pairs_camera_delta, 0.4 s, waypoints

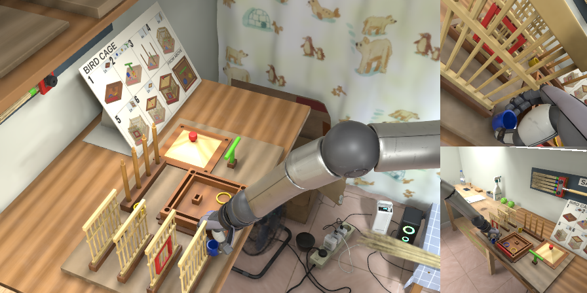R -17 230 1206, 5 77 64, -81 -34 47, 26, tips 13 19 105, 20 58 105, 5 58 106, -9 34 55. Base. Camera 1019, 0 -74 -67

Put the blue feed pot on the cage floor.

position x=+0 y=+0 z=+0 grip=-17 thumb thumb_x=+1 thumb_y=+13 thumb_z=-3 index index_x=+0 index_y=-4 index_z=-1 middle middle_x=+0 middle_y=-6 middle_z=-2 ring ring_x=+0 ring_y=+0 ring_z=-2
